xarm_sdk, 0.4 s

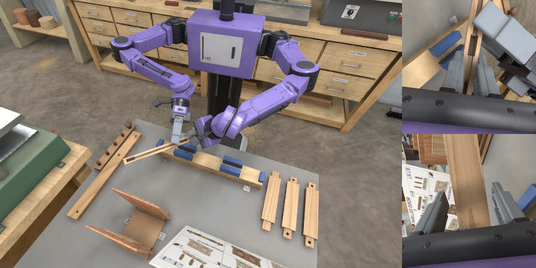R 624 -41 176, 85 13 -50, -43 -38 -82, 66. L 599 13 182, -11 -66 -74, -61 -55 57, 20. Base. Camera 1009 187 752, -60 -20 -78, -30 95 -1
right.set_servo_cartesian([623.7, -40.6, 175.7, -121.5, -15.8, -72.1])
right.set_gripper_position(595)
left.set_servo_cartesian([598.7, 13.0, 182.5, 142.4, -20.0, -33.4])
left.set_gripper_position(180)
base.move(0.0, 0.0, 0.0)

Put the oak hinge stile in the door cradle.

right.set_servo_cartesian([604.6, -44.6, 185.6, -121.6, -15.8, -72.0])
left.set_servo_cartesian([598.5, 12.8, 184.0, 142.3, -20.2, -33.4])
left.set_gripper_position(0)
